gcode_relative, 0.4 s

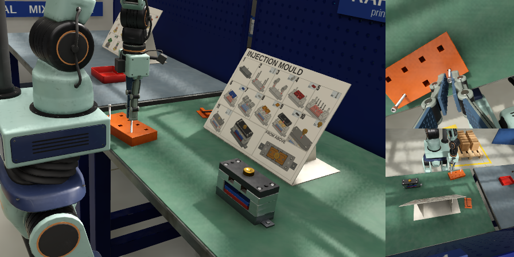R 275 155 93, -1 0 -100, -8 -100 0, 9. Base. Camera -236 -913 548, 52 76 -39, 84 -54 8

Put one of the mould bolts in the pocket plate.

G91 G1 X7.0 Y-2.9 Z44.3 A0.0 B-0.1 C2.0 S0.0
